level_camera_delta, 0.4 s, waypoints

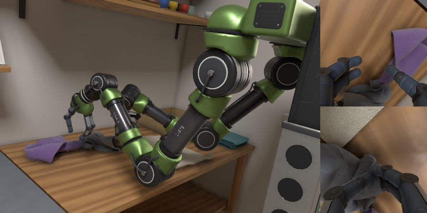R -131 461 1216, -8 99 7, 31 9 -95, 0, tips 0 -5 142, 12 2 143, -12 8 146. L -268 395 1053, -13 98 12, -94 -16 31, 40, tips 0 29 145, 12 -28 146, -12 -28 146. Base. Camera 533, 3 23 97, 99 -13 0

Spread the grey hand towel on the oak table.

R501536478495507495500t500513494i500492496m500486493 L503517489495499495501t500500500i500500500m500500500 B500500500
